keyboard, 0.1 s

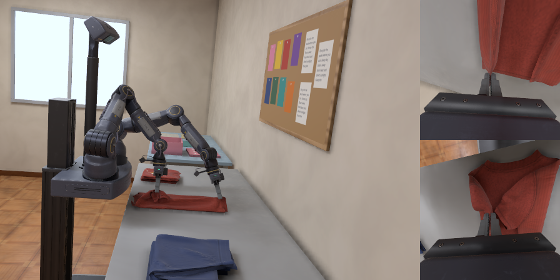R -212 559 1699, 2 98 -20, -9 20 98, 4. L 106 570 1717, 35 90 -26, -1 28 96, 2. Base. Camera 642, 2 16 99, 100 -10 0

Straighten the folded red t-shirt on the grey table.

R> f6 w5 k1 z2 L> f6 w4 k1 x2
